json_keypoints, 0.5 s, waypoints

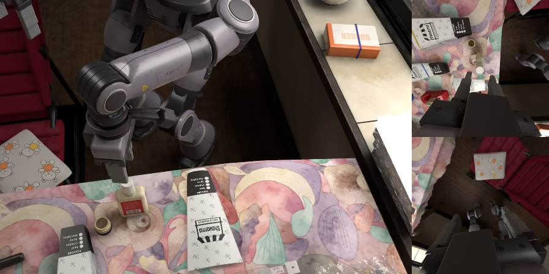R 459 16 263, 0 0 -100, 0 -100 0, 94. L 564 395 183, 1 -1 -100, -86 -51 0, 39. Camera 811 748 833, -48 -33 -81, -58 81 1
{"right": {"points": [458.7, 16.1, 382.9, 458.7, 73.1, 262.9, 458.6, -40.9, 262.8]}, "left": {"points": [563.2, 395.6, 302.6, 538.9, 379.7, 182.4, 589.7, 410.1, 182.7]}}

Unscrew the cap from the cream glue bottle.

{"right": {"points": [458.8, 16.4, 382.7, 458.8, 73.4, 262.7, 458.7, -40.6, 262.7]}, "left": {"points": [564.0, 397.0, 238.8, 539.6, 381.1, 118.7, 590.4, 411.5, 118.9]}}
